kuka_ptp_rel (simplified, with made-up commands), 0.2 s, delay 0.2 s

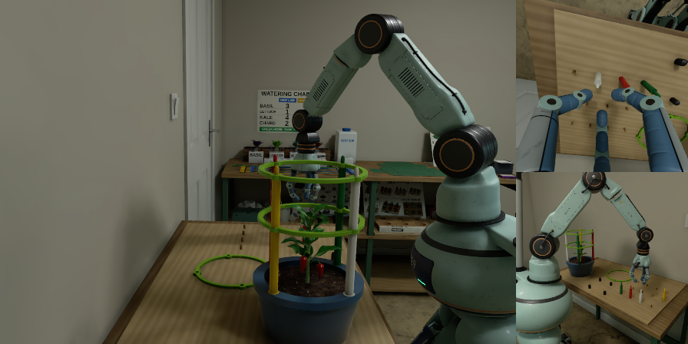R joints 42 28 108 9 39 -120, 335 -320 908, 0 1 -100, 34 94 1, 33, tips 0 -25 147, 22 12 146, -21 12 147. Torso joints 271. Base. Camera 458 1079 1257, 2 -98 -19, -100 -3 2

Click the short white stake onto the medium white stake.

PTP_REL {A1 -0.01, A2 0.23, A3 -0.07, A4 0.03, A5 -0.14, A6 -0.03}
GRIP(33.7)
